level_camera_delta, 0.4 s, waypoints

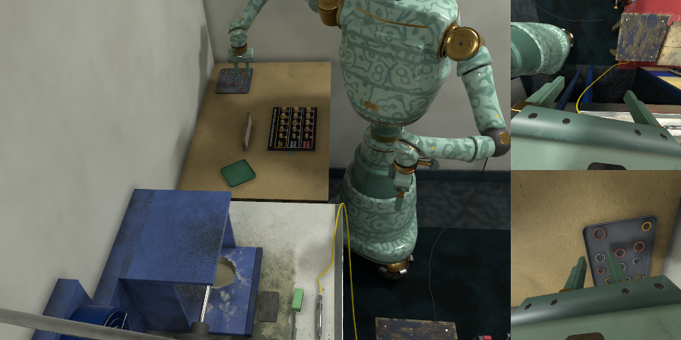R -180 1281 1837, 0 100 0, -100 0 3, 36. L 348 1219 1022, 1 100 0, -31 0 -95, 110. Base. Camera 1358, -7 72 69, 100 10 0

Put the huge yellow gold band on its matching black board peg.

R490517614500500500499 L500500500 B500500500
